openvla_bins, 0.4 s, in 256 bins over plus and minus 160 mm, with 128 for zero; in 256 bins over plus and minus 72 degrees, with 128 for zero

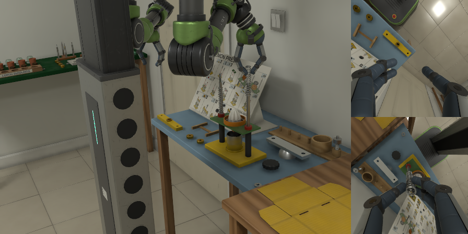R 244 -157 1419, 2 94 34, -100 1 5, 8, tips 0 -14 145, 12 12 147, -12 11 146. L -104 -238 1845, 6 93 37, -91 -10 40, 49, tips 0 33 145, 12 -32 146, -12 -32 146. Base. Camera 732, -7 -93 -37

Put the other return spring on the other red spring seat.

130 174 145 128 128 128 0 128 128 128 128 128 128 128 128 128 128 128 128 128 128 128 98 128 128 128 128 128 128 128 128 128 128 128 128
